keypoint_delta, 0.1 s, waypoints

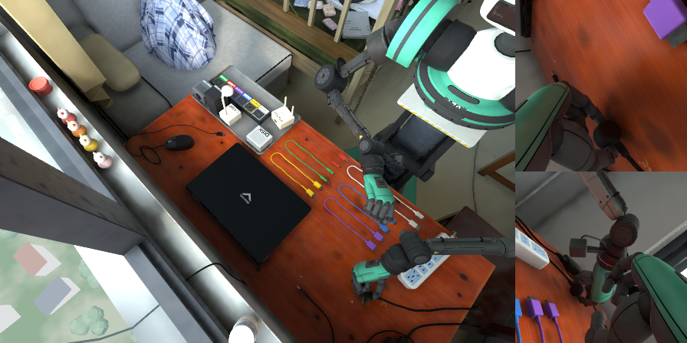R 327 786 185, -18 72 -67, 20 -64 -74, 14, tips 17 26 106, 17 68 108, 6 44 74, -10 40 66, -22 39 60. L 292 856 -16, 5 67 -74, 89 -37 -28, 18, tips 15 -23 124, 15 -67 125, 7 -44 65, -10 -40 58, -21 -40 52. Base. Camera 878, -3 91 41, 100 3 0

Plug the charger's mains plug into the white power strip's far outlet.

R501501500497502504499496497t500500500i500500500m500500500r500500500l500500500 L504476500485505504511494496t501485497i502514496m500499498r500500500l500500500 B500500500
